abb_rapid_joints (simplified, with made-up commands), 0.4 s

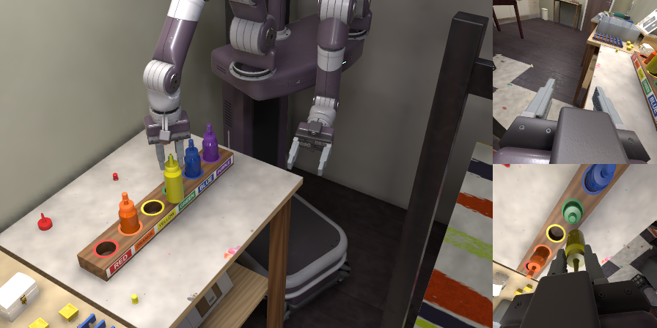R joints 68 19 27 93 0 41 135, 207 -558 174, 0 0 -100, 39 92 0, 32. L joints -56 53 28 103 -2 -78 1, 347 -251 95, 51 -81 -27, -84 -54 1, 68. Torso joints 717. Base. Camera 1146 -1083 997, -61 49 -62, 63 78 0
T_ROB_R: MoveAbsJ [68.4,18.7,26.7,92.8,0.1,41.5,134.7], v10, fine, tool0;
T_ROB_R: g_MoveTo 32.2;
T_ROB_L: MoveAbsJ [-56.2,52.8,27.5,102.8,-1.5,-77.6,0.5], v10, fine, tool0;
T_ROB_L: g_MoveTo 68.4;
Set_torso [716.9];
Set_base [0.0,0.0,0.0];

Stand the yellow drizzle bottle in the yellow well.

T_ROB_R: MoveAbsJ [74.3,25.3,24.9,85.8,-0.7,43.4,135.7], v150, fine, tool0;
T_ROB_R: g_MoveTo 0.2;
T_ROB_L: MoveAbsJ [-56.1,52.8,27.6,102.8,-1.6,-77.7,0.5], v10, fine, tool0;
Set_base [0.0,0.1,0.0];
